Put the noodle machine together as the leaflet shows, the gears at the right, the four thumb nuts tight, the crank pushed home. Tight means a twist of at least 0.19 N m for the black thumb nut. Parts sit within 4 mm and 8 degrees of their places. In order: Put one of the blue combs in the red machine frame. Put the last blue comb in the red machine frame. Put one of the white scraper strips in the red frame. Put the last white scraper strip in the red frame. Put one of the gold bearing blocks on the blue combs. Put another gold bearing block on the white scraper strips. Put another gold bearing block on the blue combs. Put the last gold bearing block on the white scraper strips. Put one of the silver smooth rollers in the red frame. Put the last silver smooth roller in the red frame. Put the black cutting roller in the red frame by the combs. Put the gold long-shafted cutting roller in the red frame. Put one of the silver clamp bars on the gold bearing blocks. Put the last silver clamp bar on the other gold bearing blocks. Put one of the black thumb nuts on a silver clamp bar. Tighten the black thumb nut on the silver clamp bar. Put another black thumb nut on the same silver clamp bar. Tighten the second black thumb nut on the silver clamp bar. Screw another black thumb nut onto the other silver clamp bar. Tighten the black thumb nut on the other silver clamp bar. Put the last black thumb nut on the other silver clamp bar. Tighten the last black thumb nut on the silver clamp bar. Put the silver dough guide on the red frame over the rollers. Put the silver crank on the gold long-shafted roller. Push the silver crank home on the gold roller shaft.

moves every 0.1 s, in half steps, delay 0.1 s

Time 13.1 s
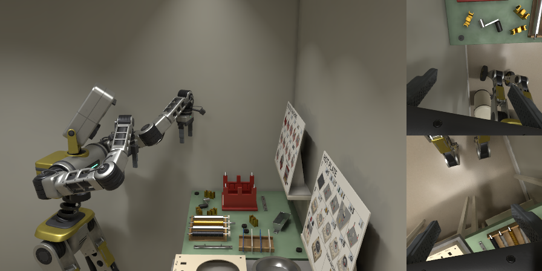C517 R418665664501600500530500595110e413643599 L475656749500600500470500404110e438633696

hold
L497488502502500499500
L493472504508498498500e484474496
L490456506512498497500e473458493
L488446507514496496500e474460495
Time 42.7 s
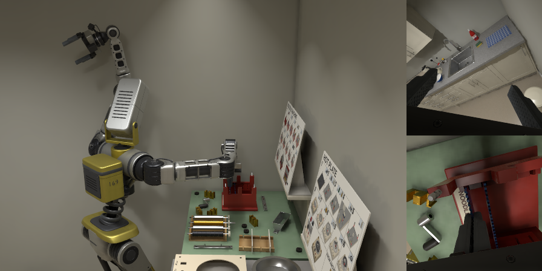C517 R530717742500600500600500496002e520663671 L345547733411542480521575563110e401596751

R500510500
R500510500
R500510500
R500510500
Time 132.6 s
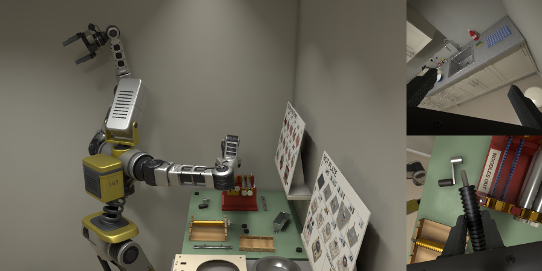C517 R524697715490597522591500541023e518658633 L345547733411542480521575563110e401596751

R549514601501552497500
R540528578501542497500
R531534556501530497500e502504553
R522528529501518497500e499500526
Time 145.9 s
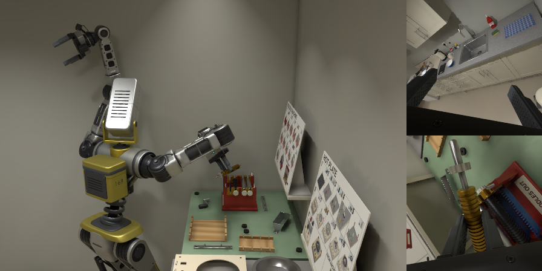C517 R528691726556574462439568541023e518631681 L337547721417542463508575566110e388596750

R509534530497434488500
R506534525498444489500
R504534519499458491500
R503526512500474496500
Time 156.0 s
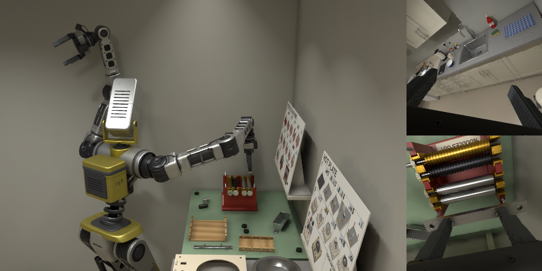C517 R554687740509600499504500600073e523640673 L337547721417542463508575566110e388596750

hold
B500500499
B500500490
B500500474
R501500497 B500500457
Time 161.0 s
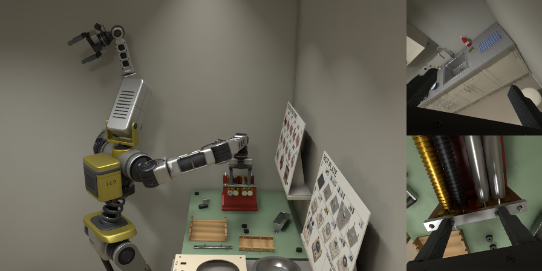C517 R541704718500600491600500496073e515642656 L350547738410542489527575561110e408596750

R500506500
hold
hold
hold
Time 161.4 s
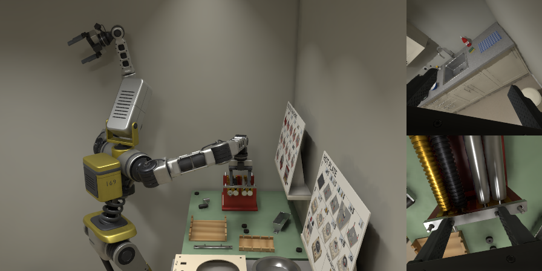C517 R541705718500600491600500497073e515642656 L350547738410542489527575561110e408596750

R500502500500502500514
R500502500500502500512
hold
hold
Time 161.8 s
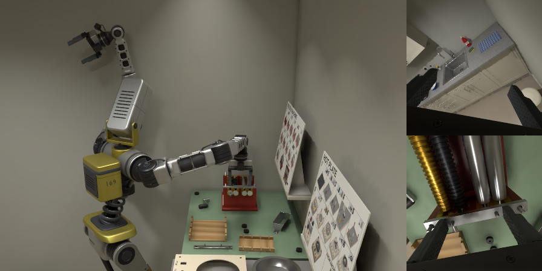C517 R541705718500600491600500496085e515642656 L350547738410542489527575561110e408596750

R498496501
R498490501
R498480497500502500500
R494472487500508500500
R485472464498518501496
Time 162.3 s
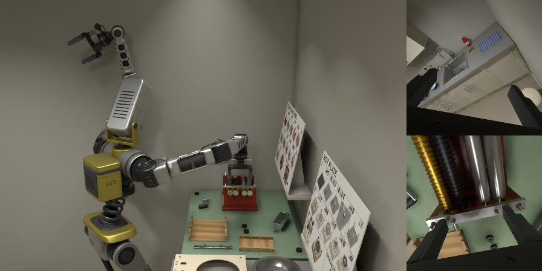C517 R541703718500600491600500495085e515641656 L350547738410542489527575561110e408596750

R476482437497532502500
R468494412496544500496
R459508394494552501500e486496399
R457518386493556504495
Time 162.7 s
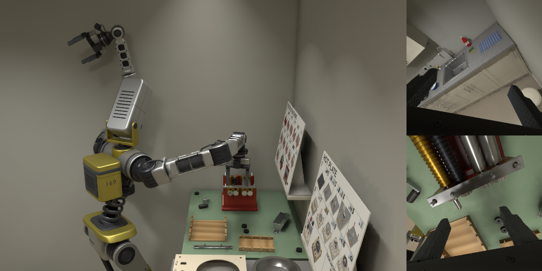C517 R535699705497599489596500472077e514639642 L350547738410542489527575561110e408596750

R456524384494558506500
R458532385494560506496
R459538387494560506500
R460542388494558506495
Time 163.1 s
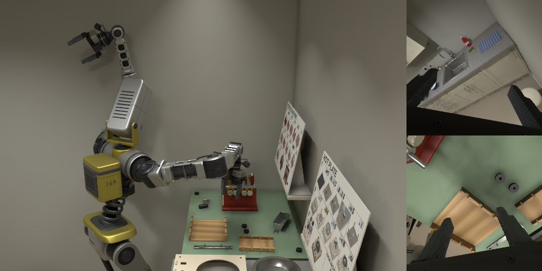C517 R526704680490599489575500434068e508645618 L350547738410542489527575561110e407596750

R463542389494558506500
R465544388495560508496
R465546388497560507500e406586414
R466542394497554507496e402568431
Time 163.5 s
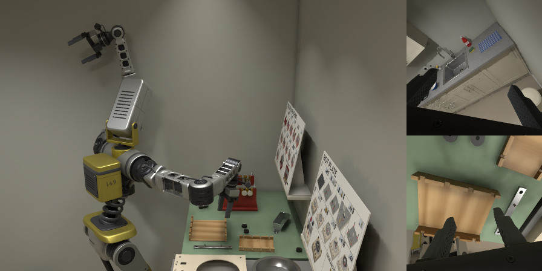C517 R517714655481598493538501407059e493662595 L350547738410542489527575561110e407596750

R470538404497550507500e408540448
R477530427496540505500e426522463
R485518453497524502500e455506480
R493510474498512501500e474496488
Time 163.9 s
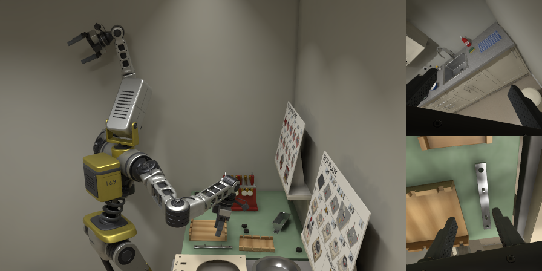C517 R510722635476597500501501400055e473672583 L350547738410542489527575561110e408596750

R498504489
hold
hold
hold
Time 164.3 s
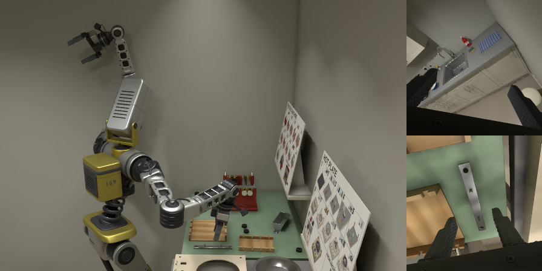C517 R509723632475597501496500400055e470672582 L350547738410542489527575561110e408596750

R499508498500500500493
R497518499500500500481
R495530499
R492540498
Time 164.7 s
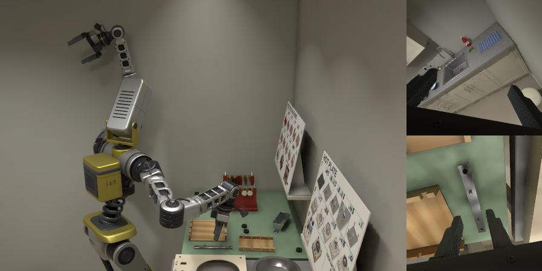C517 R509725631475597501496500400036e470672582 L350547738410542489527575561110e408596750

R492544498
R490540499
R493528500
R496516500500498500497e497506499
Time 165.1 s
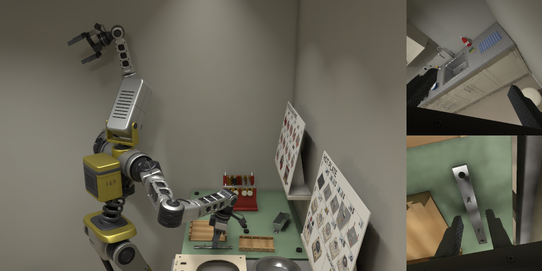C517 R507734631475597501496500400036e469671581 L350547738410542489527575561110e408596750

R498508501500498500497
hold
hold
R500500500500500500467
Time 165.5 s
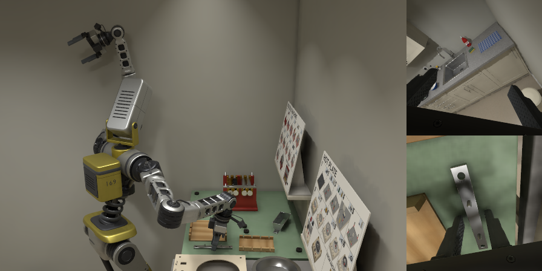C517 R507736631475597501497500400033e469672581 L350547738410542489527575561110e408596750

hold
hold
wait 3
R500494500
R501484502500498500500
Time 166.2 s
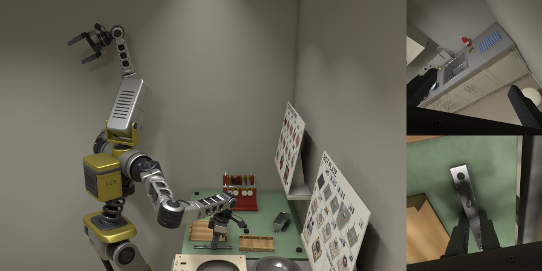C517 R507736631475597501497500400017e469672581 L350547738410542489527575561110e408596750

R504468514500488500500
R504452530500476500500
R507436550500460500500
R512426565500446500500
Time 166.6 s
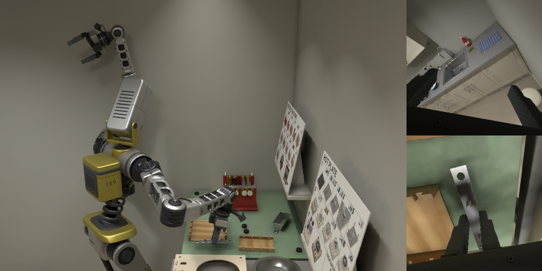C517 R507730635476597499506500400017e472671582 L350547738410542489527575561110e408596750

R514424578500438500500
R516424584500434500500
R518432587500432500500
R522442590501430502500
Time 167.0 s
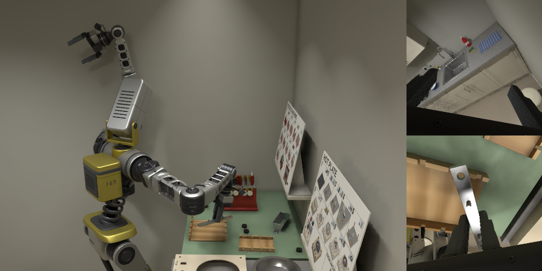C517 R510713651479597487550499413017e490663593 L350547738410542489527575561110e408596750

R525456592501430502500e570448589
R529470595502432499500e559450593
R533476597502432499500e549454601
R534480599502432499500
